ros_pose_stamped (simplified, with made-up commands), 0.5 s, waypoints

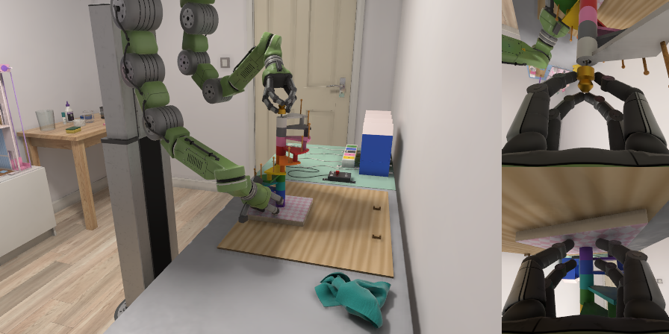R 466 -146 831, 20 76 -61, -97 26 0, 31, tips 18 -24 146, 18 23 147, -18 23 147, -18 -23 147. L 491 -92 1143, 35 -64 -68, 87 50 -2, 20, tips 18 18 147, 18 -18 146, -18 -7 146, -18 5 146. Base. Camera 762 -1156 1310, -32 89 -31, 94 33 -1
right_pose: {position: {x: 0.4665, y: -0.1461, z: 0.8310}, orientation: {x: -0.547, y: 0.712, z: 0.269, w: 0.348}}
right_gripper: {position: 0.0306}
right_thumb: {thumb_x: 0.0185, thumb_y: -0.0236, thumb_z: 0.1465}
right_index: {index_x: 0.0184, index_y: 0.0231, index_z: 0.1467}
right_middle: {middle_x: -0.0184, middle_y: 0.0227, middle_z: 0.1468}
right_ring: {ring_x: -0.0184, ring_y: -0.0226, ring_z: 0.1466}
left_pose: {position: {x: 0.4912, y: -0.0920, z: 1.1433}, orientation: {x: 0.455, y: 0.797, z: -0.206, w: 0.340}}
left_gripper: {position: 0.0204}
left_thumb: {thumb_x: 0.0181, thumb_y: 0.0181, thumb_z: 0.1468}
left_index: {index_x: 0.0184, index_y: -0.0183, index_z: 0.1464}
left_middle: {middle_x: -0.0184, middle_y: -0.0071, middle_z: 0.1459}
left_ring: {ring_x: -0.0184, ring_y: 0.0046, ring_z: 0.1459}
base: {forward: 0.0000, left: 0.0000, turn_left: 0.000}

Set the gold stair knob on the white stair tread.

right_pose: {position: {x: 0.4651, y: -0.1451, z: 0.8246}, orientation: {x: -0.548, y: 0.712, z: 0.268, w: 0.348}}
right_gripper: {position: 0.0291}
right_thumb: {thumb_x: 0.0191, thumb_y: -0.0239, thumb_z: 0.1466}
right_index: {index_x: 0.0184, index_y: 0.0210, index_z: 0.1474}
right_middle: {middle_x: -0.0184, middle_y: 0.0230, middle_z: 0.1469}
right_ring: {ring_x: -0.0184, ring_y: -0.0230, ring_z: 0.1467}
left_pose: {position: {x: 0.4929, y: -0.0921, z: 1.1354}, orientation: {x: 0.455, y: 0.797, z: -0.207, w: 0.339}}
left_gripper: {position: 0.0044}
left_thumb: {thumb_x: 0.0190, thumb_y: 0.0108, thumb_z: 0.1437}
left_index: {index_x: 0.0174, index_y: -0.0074, index_z: 0.1424}
left_middle: {middle_x: -0.0184, middle_y: 0.0029, middle_z: 0.1409}
left_ring: {ring_x: -0.0184, ring_y: -0.0044, ring_z: 0.1409}
base: {forward: 0.0000, left: -0.0001, turn_left: 0.000}
